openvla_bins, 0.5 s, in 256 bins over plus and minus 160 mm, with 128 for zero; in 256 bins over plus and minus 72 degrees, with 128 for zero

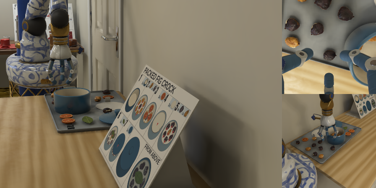R -327 -58 1937, -1 97 25, 9 25 -96, 50, tips 0 -39 147, 26 15 147, -26 15 146. Base. Camera 1341, 1 -97 -25

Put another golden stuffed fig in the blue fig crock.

112 122 156 129 32 102 69 128 132 128 126 127 128 130 127 128 128 128 128
